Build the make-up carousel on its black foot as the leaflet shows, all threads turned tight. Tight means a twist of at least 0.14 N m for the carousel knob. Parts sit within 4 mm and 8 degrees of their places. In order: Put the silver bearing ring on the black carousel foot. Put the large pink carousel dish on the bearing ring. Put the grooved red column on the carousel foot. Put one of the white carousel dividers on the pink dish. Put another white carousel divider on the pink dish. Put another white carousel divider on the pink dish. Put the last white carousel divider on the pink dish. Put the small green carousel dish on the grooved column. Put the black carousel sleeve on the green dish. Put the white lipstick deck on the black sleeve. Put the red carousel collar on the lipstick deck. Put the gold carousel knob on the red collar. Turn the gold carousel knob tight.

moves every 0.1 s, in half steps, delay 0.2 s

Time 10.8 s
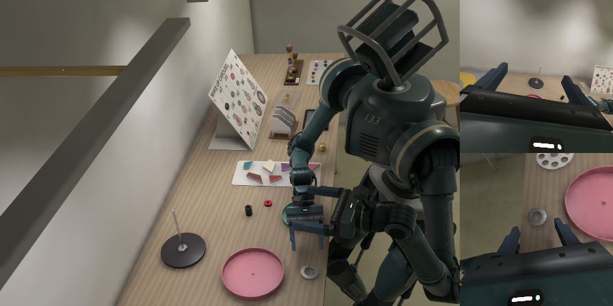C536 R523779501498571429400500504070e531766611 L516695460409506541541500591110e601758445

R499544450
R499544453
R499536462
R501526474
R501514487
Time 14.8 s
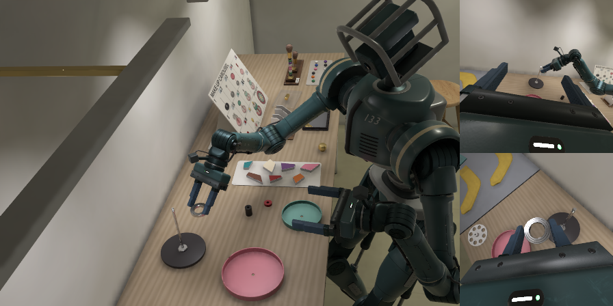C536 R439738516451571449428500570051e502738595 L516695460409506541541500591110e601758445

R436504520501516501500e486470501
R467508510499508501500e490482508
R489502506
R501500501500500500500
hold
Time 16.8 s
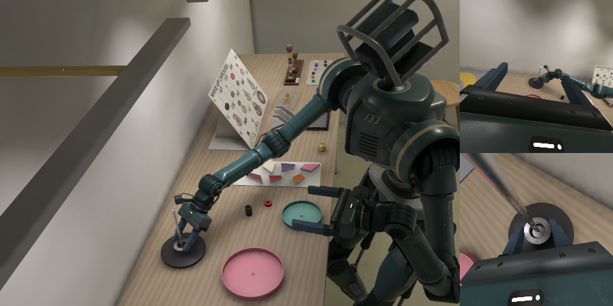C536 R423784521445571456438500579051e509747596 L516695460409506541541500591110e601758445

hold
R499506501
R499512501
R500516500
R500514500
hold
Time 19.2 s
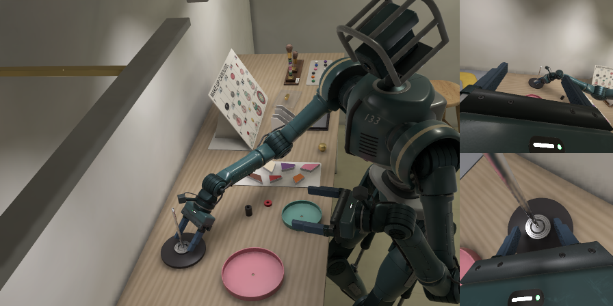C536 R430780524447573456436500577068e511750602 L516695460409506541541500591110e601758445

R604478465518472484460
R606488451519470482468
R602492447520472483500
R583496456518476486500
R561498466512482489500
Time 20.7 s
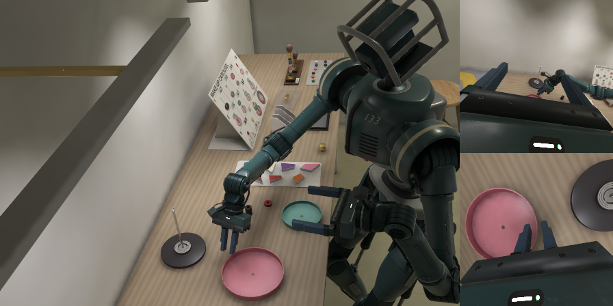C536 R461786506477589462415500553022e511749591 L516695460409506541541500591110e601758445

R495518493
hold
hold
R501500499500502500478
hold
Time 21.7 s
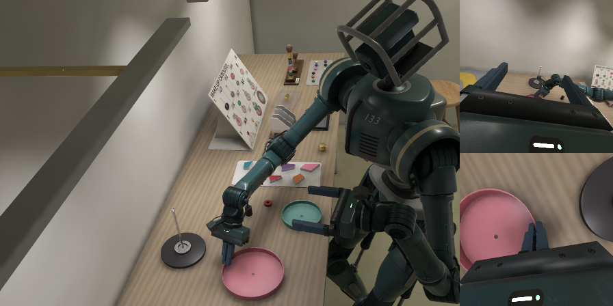C536 R460791504476589462416500554003e512750589 L516695460409506541541500591110e601758445

hold
R499478501
R496454502500502500500
R489432506500512500500
R481422515500524500500
R473416524500532500500
R466412532500534500500e471462506
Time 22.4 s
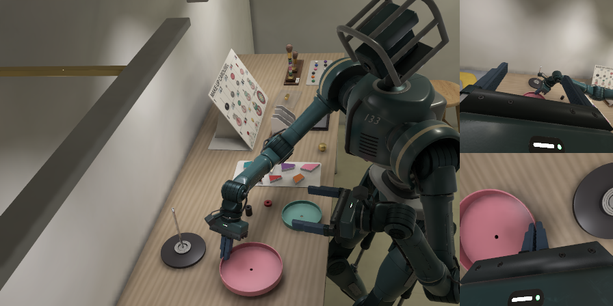C536 R458781505474589464419500558003e509746589 L516695460409506541541500591110e601758445

R462414533500536500500e468456506
R459414536499536499500e464448508
R458418538499536499500e465444509
R455418541500536500500e465438512
R458422540500534500500e469440507
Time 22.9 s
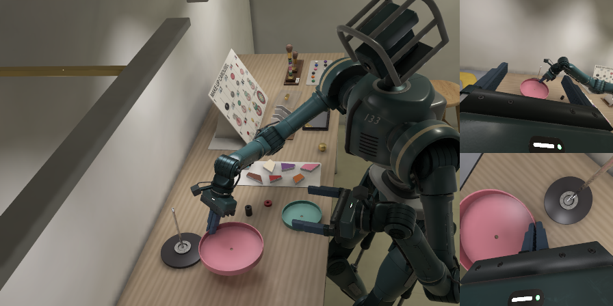C536 R449758514463589474442500581003e501734591 L516695460409506541541500591110e601758445

R460426539500532500500e472438507
R470440530500526500500e478444507
R477456522500518500500e486460506
R488478513499510499500
R494492503
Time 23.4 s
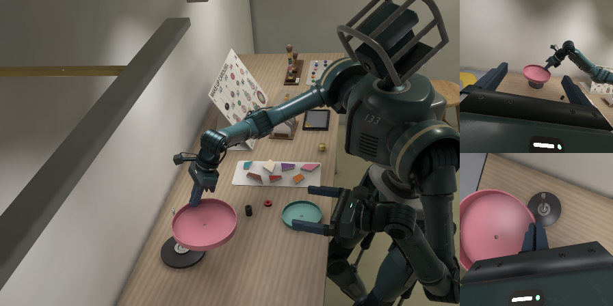C536 R439740524457589485467500594003e494720593 L516695460409506541541500591110e601758445

hold
hold
hold
hold
R482500516
R461502535
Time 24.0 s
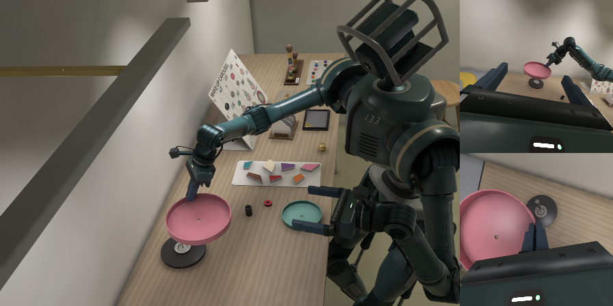C536 R438738525457589486469500595003e494719593 L516695460409506541541500591110e601758445

R445502550497500500500
R441502554
R438502557497500500500
R441504554
R449504548
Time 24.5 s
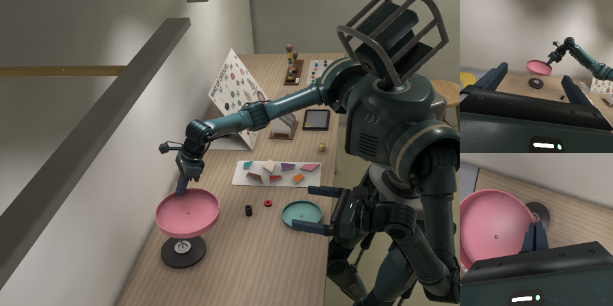C536 R426739535457589485469501595003e493717599 L516695460409506541541500591110e601758445

R459502536
R478504518497500500500
R493510505
R500514500
R500512500
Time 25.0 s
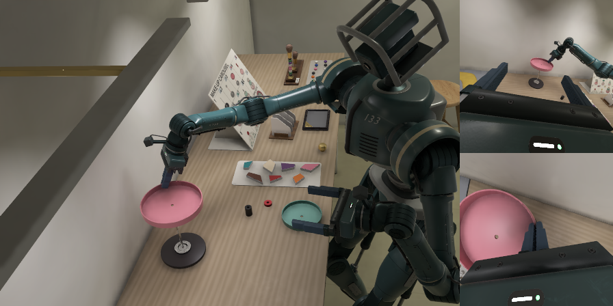C536 R416740545457589484469502595003e492715601 L516695460409506541541500591110e601758445

R501506501
hold
hold
hold
hold
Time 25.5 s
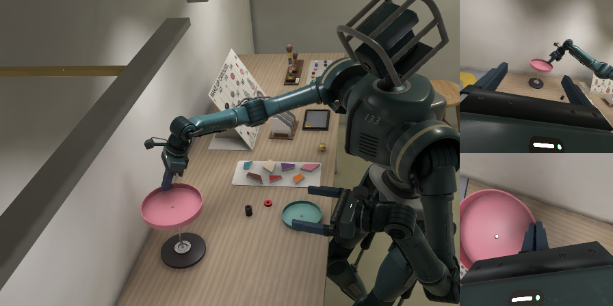C536 R416742545457589484469502595003e493716601 L516695460409506541541500591110e601758445

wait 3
R501510499
R501526499
R501548499
R501564501
R501576501
R500578500
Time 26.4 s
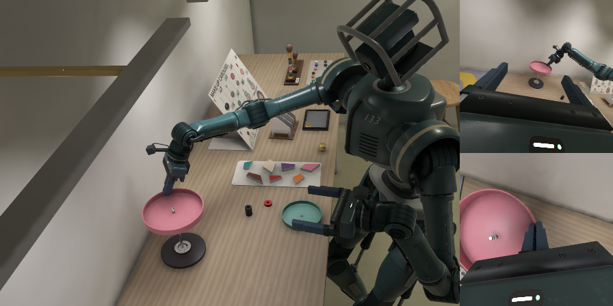C536 R416751545457589484469502595003e494720602 L516695460409506541541500591110e601758445

R501578499
R501578499
R503580500
R501574501
R501562499
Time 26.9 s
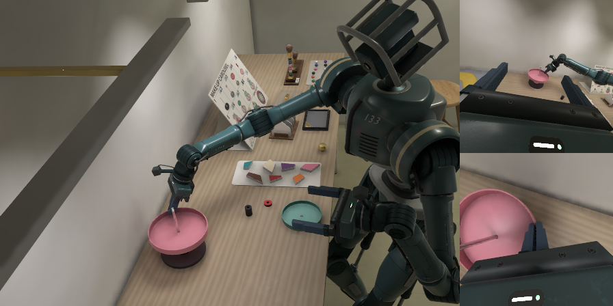C536 R416774545457589484469502595003e497729601 L516695460409506541541500591110e601758445

R501546499
R500532500
R501524501
R503512500
hold
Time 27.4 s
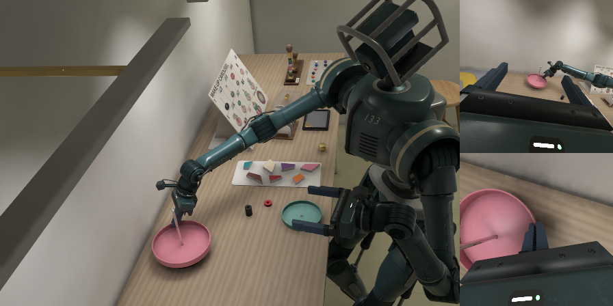C536 R416785545457589484469502595003e499732599 L516695460409506541541500591110e601758445

hold
R500500500501500499517
hold
hold
hold
hold
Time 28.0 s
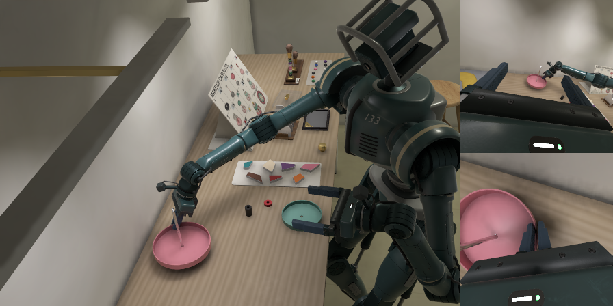C536 R416785545457589485470502595018e499732599 L516695460409506541541500591110e601758445

hold
hold
hold
R500502500
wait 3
R510478504e504508514
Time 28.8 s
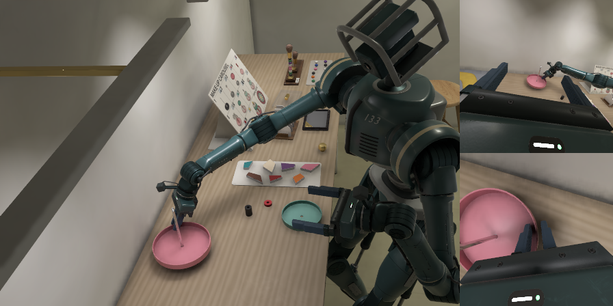C536 R416785545458589484469502595020e499732599 L516695460409506541541500591110e601758445

R520456510e503508535
R537442525
R550444540501502499500
R559450554503502497500
R566462562503502494509
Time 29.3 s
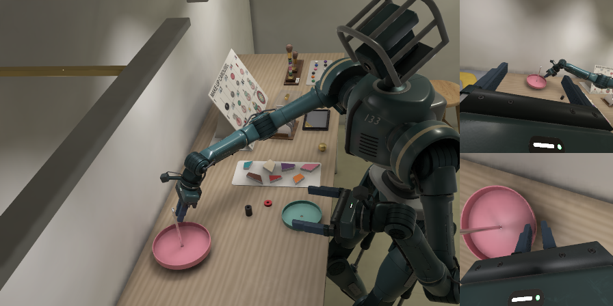C536 R423774549457589485470502595020e500734610 L516695460409506541541500591110e601758445

R570468569503502494500
R570472571503502494519
R569476573503502494500
R569478573503504494511
R570480574503504494500
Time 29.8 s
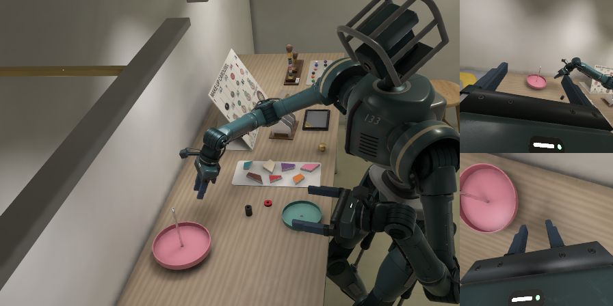C536 R441766567461591488472501596039e506735632 L516695460409506541541500591110e601758445

R570480574501502493506
R569482576501502493500
R569482576503504494500
R568484574
R564486569501502496500
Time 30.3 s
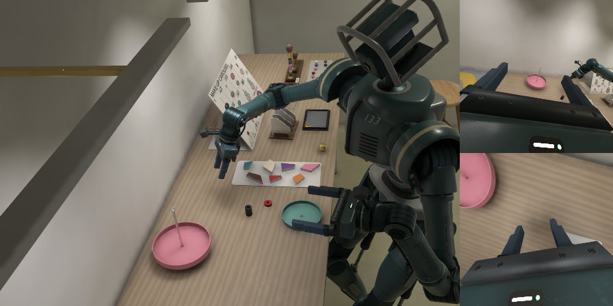C536 R462760588464593491475500597054e518729653 L516695460409506541541500591110e601758445

R553488558501502496500
R536490541501502496500
R519496520
R507500507
hold
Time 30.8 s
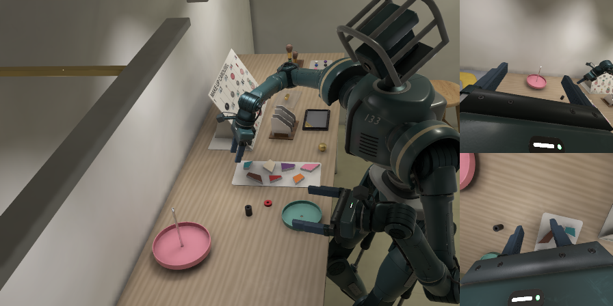C536 R472758599467594492476500597054e529718667 L516695460409506541541500591110e601758445

hold
B499499500
B498498500
B497495500
B496493500
B494490500
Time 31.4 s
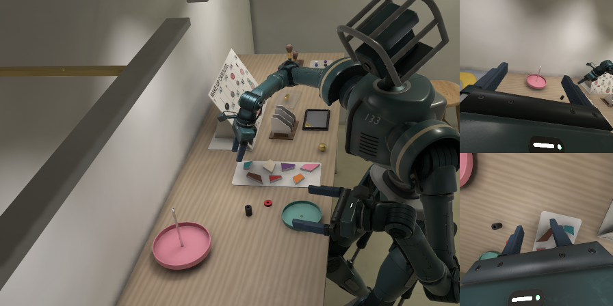C536 R473758601467594492476500597054e530718668 L517695461409506541541500591110e601758446

B493488500
B491485500
B490482500
B489480500
B488478499
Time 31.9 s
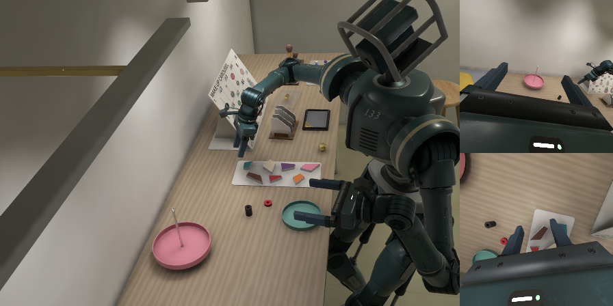C536 R475758609467594492476500597054e531718676 L519695470409506541541500591110e603758454

B486476499
B485474500
B484472500
B483470500
B482468500
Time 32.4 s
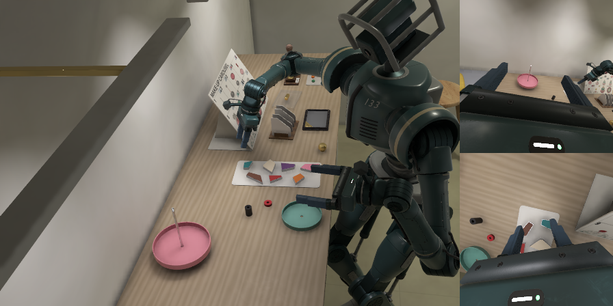C536 R478758623467594492476500597054e535718691 L521695484409506541541500591110e606758468

B481467500
B480466499
B479465499
B478463500
B478461500
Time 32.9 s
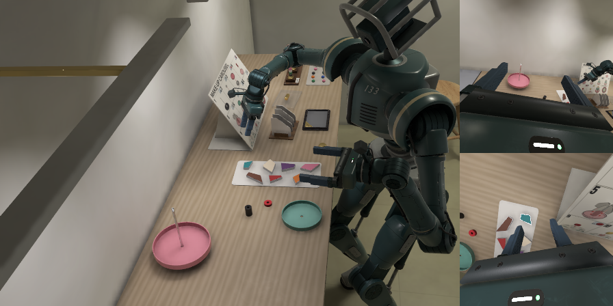C536 R483758645467594492476500597054e539718711 L526695506409506541541500591110e610758488

B478461500
B477460499
B477460499
B477459500
B476458500
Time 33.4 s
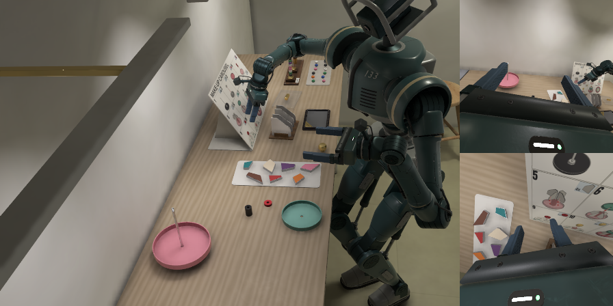C536 R488758667467594492477500597054e545718735 L531695527409506541542500591110e615758512

B476458500
B476458499
B476459500
B476459500
B477460500
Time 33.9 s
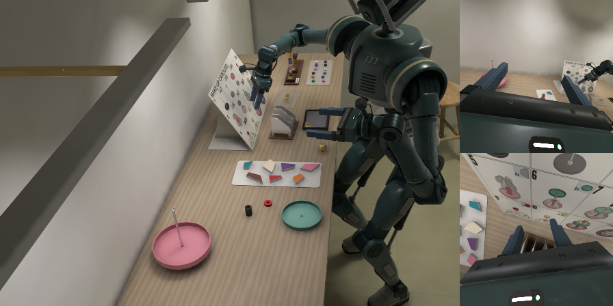C536 R493758692467594492477500597054e550718759 L536695552409506542542500591110e621758537

B478460499
B478461499
B479463500
B479464500
B480465500
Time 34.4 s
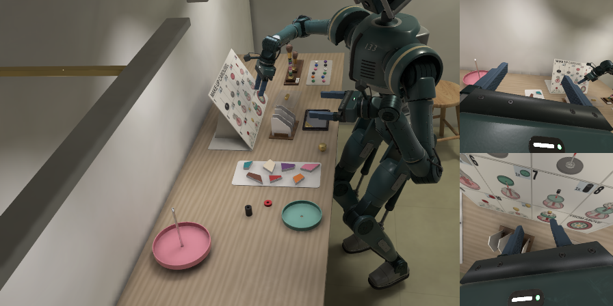C536 R498758715467594492477500597054e556718783 L541695576409506542542500591110e626758560

B481467499
B481467500
B482470500
B484472500
B485474499
